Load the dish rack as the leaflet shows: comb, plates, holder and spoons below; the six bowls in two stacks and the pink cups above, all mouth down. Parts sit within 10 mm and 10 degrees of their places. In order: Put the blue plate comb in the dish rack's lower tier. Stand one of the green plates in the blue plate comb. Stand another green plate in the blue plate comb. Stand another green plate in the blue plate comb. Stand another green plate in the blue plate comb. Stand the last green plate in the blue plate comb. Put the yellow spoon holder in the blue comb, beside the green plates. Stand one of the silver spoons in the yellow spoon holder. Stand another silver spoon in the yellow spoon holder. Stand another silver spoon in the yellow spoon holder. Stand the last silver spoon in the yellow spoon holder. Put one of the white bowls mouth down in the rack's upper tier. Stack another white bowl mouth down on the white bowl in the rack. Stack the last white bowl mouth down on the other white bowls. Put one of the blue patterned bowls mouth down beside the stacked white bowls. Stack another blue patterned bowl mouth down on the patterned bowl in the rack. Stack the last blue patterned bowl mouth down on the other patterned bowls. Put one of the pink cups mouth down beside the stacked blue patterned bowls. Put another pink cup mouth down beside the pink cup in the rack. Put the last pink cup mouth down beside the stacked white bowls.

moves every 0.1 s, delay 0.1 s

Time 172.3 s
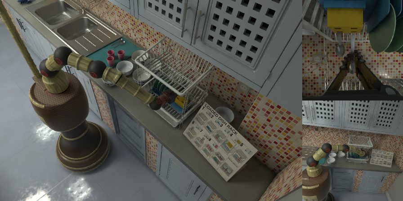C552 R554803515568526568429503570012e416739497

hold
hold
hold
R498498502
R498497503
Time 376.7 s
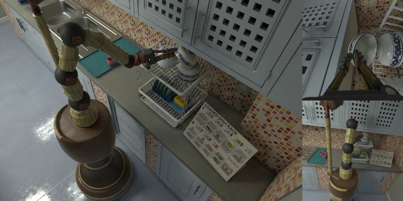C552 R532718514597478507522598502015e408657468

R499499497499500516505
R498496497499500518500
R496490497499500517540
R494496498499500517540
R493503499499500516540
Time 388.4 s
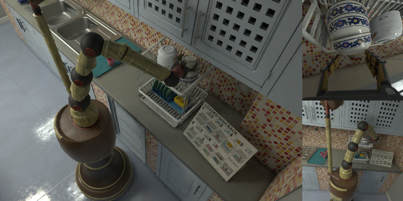C552 R555730507543533584414487549087e432660454

R501488501
R500487501500500500500
R504490498500498500500
R509493493500496500500
R514496489500495500500
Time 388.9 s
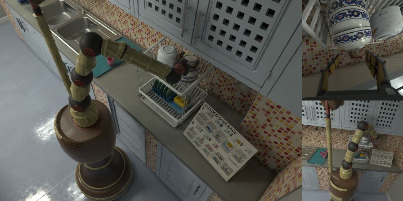C552 R556725507542534584414486549086e432659454

R515497487500495499500
R513496487500495499500
R511495489500496499500
R506496493500497500500
R501497498500499500500
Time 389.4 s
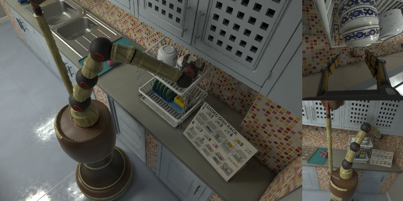C552 R564724501535534587410487541086e442664451

R498498501
hold
hold
hold
R499498501
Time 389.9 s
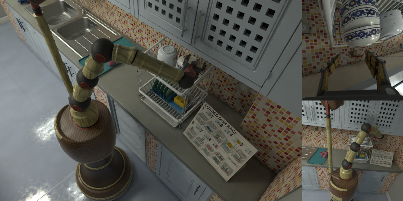C552 R565724500534534588409487540086e443665450

hold
R498497500
hold
hold
hold
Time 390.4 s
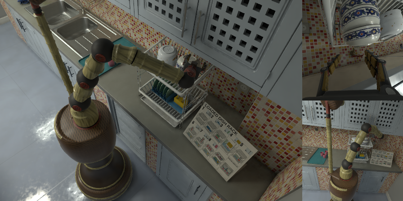C552 R565724500534534588409487540086e443664450

R499503500500498500500
R499508500500496500500
R500510499500496500500
R499508498500497499500
R497507497500498499500
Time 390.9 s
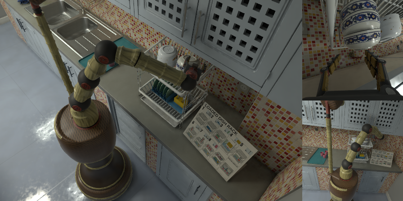C552 R565727500530534589408487536086e447666450

R496507498
R497506498
R497509497
R497511496
R497512495
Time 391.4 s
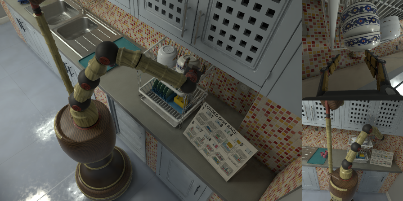C552 R565729499529533590407487535086e448667449

R496512494498499500500
R497511494
R497512494
R497511494
R497510494
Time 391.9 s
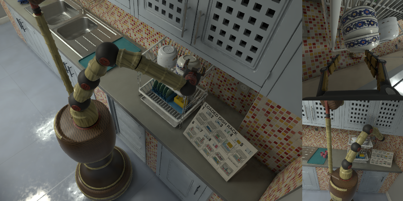C552 R564731496529533590408485535088e449668448

R498503496
R496499497
R495497497
hold
hold
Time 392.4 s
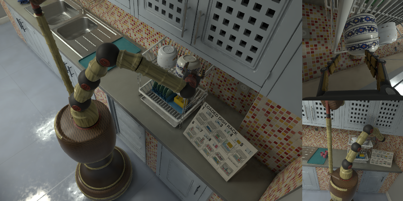C552 R563733494529534590407486535086e448668447

hold
hold
R496493493
R493488487500501501515
R491488489500503505500
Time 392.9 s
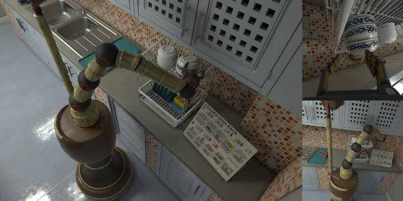C552 R563731492529534589407487535086e448667446

R491493497500505510500
R492496504500507513500
R492498508500509515500
R492498509500509516500
R492498508500509516500
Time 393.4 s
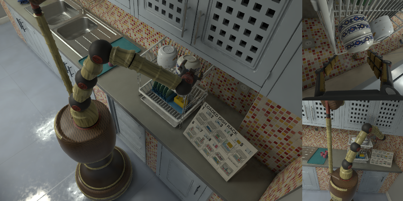C552 R559729491532540586417468546101e441664447

R493499506500509515500
R494499505500509515500
R494500505500509516500
R495500505500508516500
R496499504500508516500
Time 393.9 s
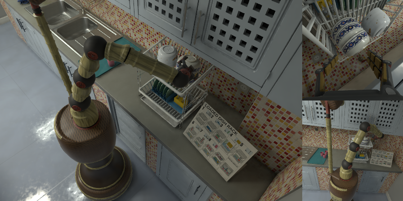C552 R556730494533549581439446558101e436661450

R497499503500509515500
R497499503500509515500
R496500503500509516500
R497500502500509516500
R498500502500509515500
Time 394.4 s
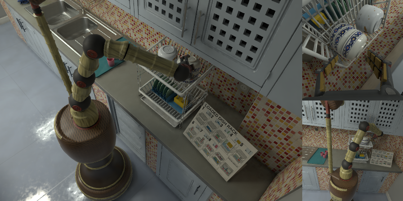C552 R555730496530558576467432565101e435660452

R497500502500509515500
R496500502501509516500
R496500502501509516500
R496500502500509516500
R496500502500509515500
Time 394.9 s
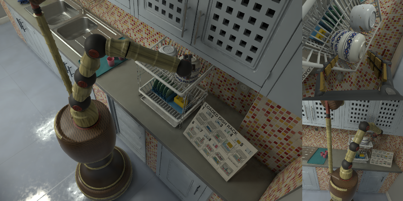C552 R554731497524565572500426567101e436661453

R496500502500508514500
R497500501500505509500
hold
hold
hold
hold
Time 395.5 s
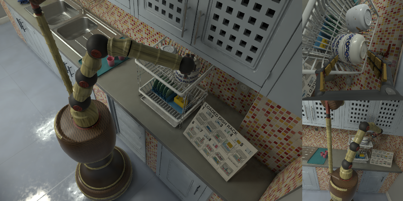C552 R554732497519569570518428567101e438662454

R500506507
R502513513499499500500
R502516513
R502513506500500500500
R498509500
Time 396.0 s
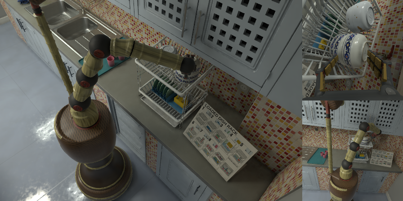C552 R555737502519570569518428567101e440663455

R496506495
R496504494499500500500
R497505494
R498505496501500500500
R499506496503500500500
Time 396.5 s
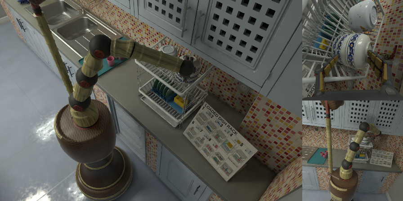C552 R554740500519570569518428567104e441663455

R499506496504500499500
R499506495505500499500
R499507495505500499500
R500507494505501499500
R500508494504501500500
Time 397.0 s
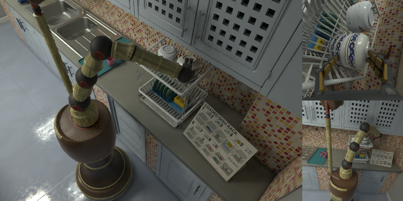C552 R554741501521561576515421560105e442664453

R500508494504501500507
hold
hold
hold
hold
hold
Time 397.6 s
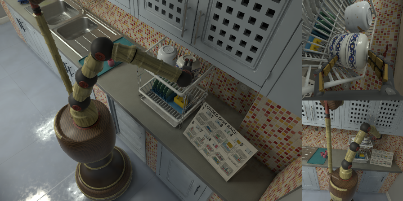C552 R554742500522556580514417554106e443665452

R500506494
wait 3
R500506495499500501490
hold
R500506494500501500500
R501506493502502500500
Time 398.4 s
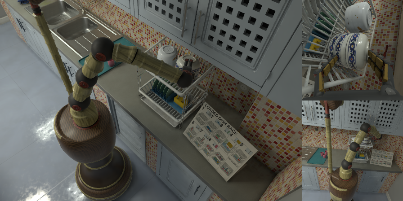C552 R554742500521555581513417554106e444665452

R501506493503501500500
R502506494503501500500
R502507495504501500500
R502507496504501499500
hold
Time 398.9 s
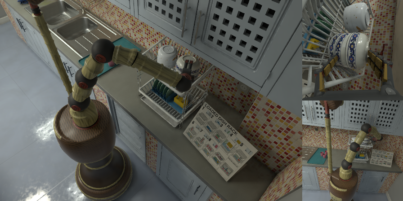C552 R554742498522550584512413548104e445666450

hold
hold
hold
R503507498501501500487
hold
hold
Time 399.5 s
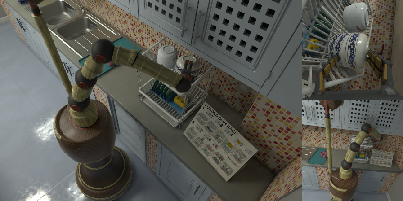C552 R554742498522549584513413548104e445666450

hold
hold
hold
hold
hold
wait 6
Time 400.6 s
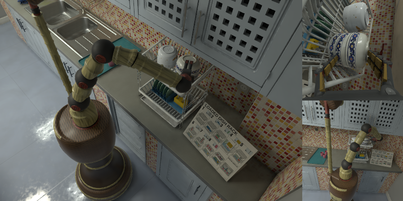C552 R554742498522549584513413547103e445666450

hold
hold
hold
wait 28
R502507499501500499510
R502507499501500499504
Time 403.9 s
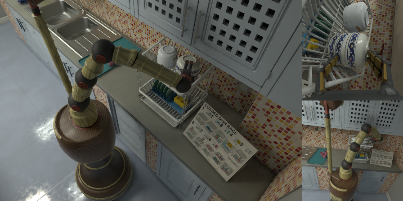C552 R554742498523549584513413547102e445666450

hold
hold
hold
hold
hold
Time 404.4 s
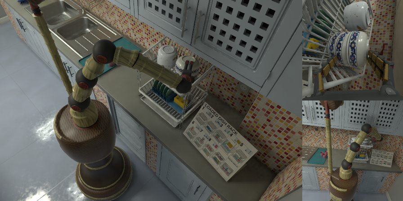C552 R555743498522548585512412547108e446666450

R496500500498501501500
R495498502495501501506
R495495503494500501500
R494492503
R495488499498500500500
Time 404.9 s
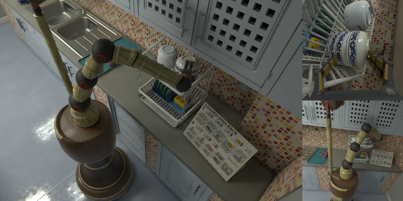C552 R555743498523552582513414550106e444665451

R496484494499500500526
R495480488500500501500
R495480486500502502500
R496486491502506506500
R496493499504510510500
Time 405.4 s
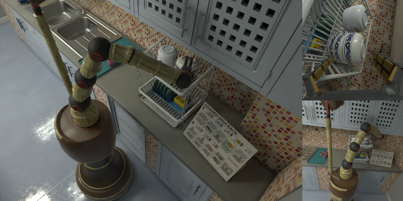C552 R553735495523554581515416552132e439663450

R497499504505512513500
R498499506505513513500
R498498505505513512500
R497498505505513512500
R497498504505513513500
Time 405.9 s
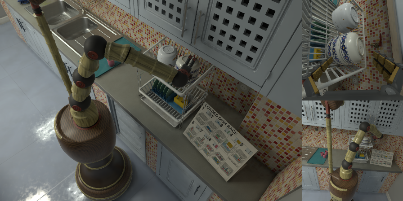C552 R552734496529552580543418538132e435661451

R498499504505512513500
R498499505505512513500
R498499505505513513500
R497498504505513513500
R497498504505513512500
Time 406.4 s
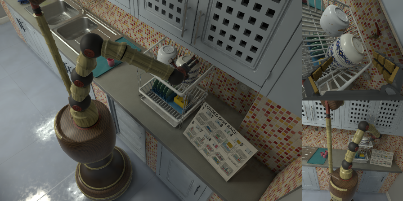C552 R552734498534552578569429517132e431659452

R498498504505513512500
R497499504505513513500
R498499504505513513500
R498498504505512513500
R498499504505512513500
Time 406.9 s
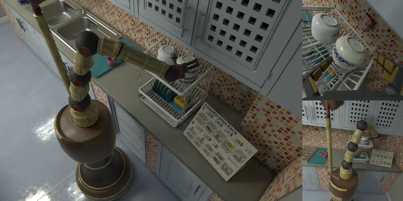C552 R551734500540554574585448492132e427658454

R497499504505513512500
R497499504505513512500
R497498504505513513500
R498498504505513513500
R498498504505513513500
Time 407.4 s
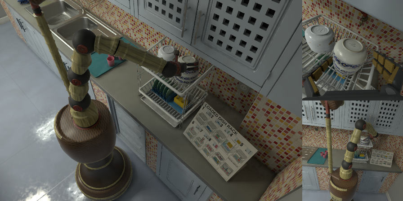C552 R551734502544557570590471467132e423657456

R498499504505512513500
R498499503504512512500
R498499501503508507500
hold
hold
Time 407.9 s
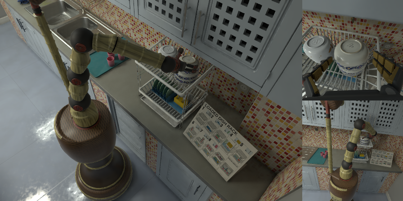C552 R550734504545561565585493447132e421656457

hold
hold
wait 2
R498499499
hold
hold
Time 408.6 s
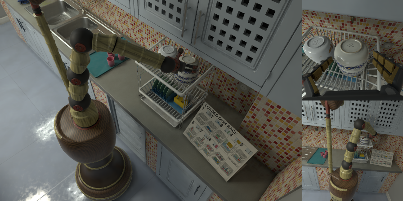C552 R550735504545561565585494447132e421656457

hold
R500505503502498499500
R501512507504497498500
R503513508504497499500
R503509507
R502505506
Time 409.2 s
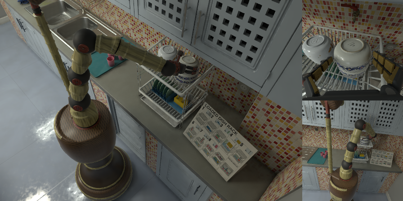C552 R551739506544557569586494450132e425657457

R501503505
R500501503
hold
hold
R499499500501500500485
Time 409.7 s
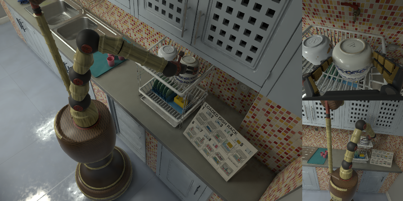C552 R552741509544557569586494450132e427658457

hold
hold
hold
hold
hold
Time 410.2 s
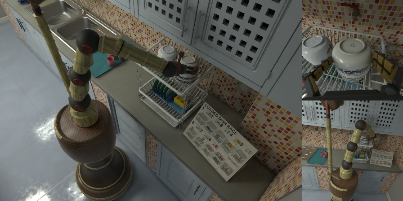C552 R553741509544556570586494450130e427658457

hold
R498496500
R498494500
R498494499502501499500
R498495498503503499500
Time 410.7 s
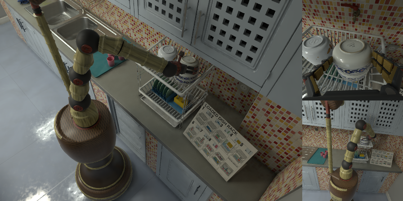C552 R553740509544557570586495450128e427658457

R497496497505504499500
R497496496506504499500
R497497496506504499500
R497497496505503499500
R497498496505503499500
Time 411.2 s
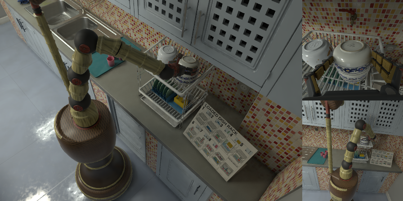C552 R552740508549551571583497445126e425657457

R497498496505504499500
hold
R499497498501501500500
hold
R499498498
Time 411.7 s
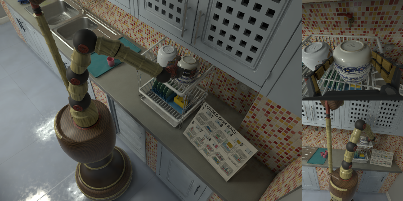C552 R551740507553545572581500441126e424657456

hold
R499499499
R498500500
R497500500499500497500
R495500501499500494500
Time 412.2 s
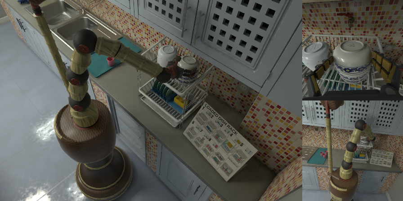C552 R551740507553544572581500441126e424657456

R494500501498500493500
R494500500498500493500
R496500499501500497500
R499500496504500502500
R501499495506499504500
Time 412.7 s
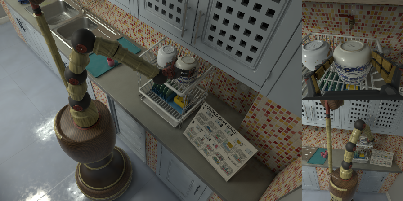C552 R550741507557540572580494440126e422657456

R502499495507500504500
R502499495507501504500
R502500495507501504500
R502500495507500506500
R501502495507501505500
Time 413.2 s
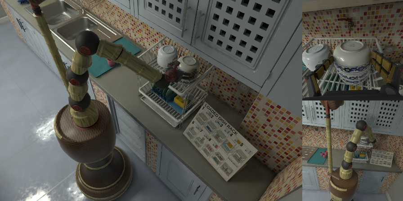C552 R551740505554535577581505441125e427658455

R499503497505501502500
R496504499502501498500
R494504500500501496500
R495503499499501496500
R497502498
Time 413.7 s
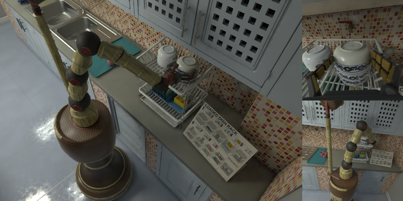C552 R550741505556529578581503441124e428659454

R498501497500500500500
hold
hold
R501501500
R504501502
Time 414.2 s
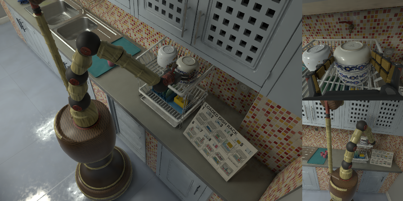C552 R550741505556528578580503441124e428659454

R506501504
R508501506
R509501507
R508501506
R502501503
